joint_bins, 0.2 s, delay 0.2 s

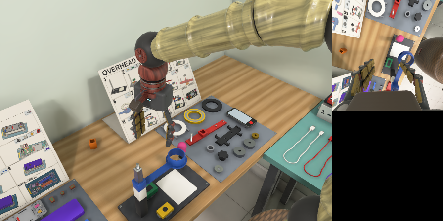R joints -9 -8 26 101 1 61 77, 488 74 213, 0 2 -100, -94 -35 -1, 84. Torso joints 63. Base. Camera 32 440 795, 57 -52 -64, -67 -74 0

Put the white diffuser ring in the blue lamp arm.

144 140 128 118 129 127 77 194 128 128 128 128
